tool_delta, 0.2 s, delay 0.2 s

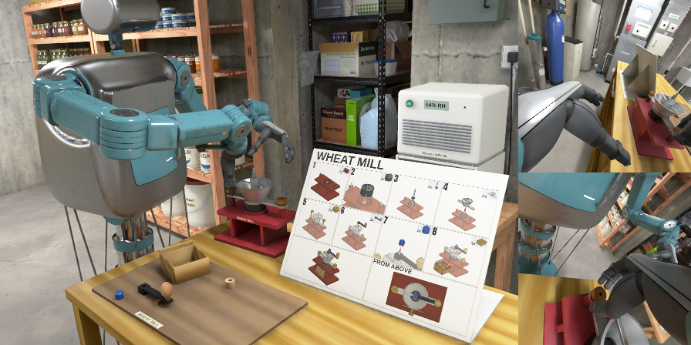R -103 416 1244, 0 100 0, -12 0 99, 36, tips 15 21 125, 24 72 125, 7 72 125. L 5 384 1432, -32 57 -76, -94 -9 32, 96, tips 15 12 123, 21 -106 124, 4 -106 125. Base. Camera 550, -2 29 96, 100 7 0

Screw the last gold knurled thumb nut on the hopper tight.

R500499500500500500496t500503500i500497500m500497500 L500501500 B500500500
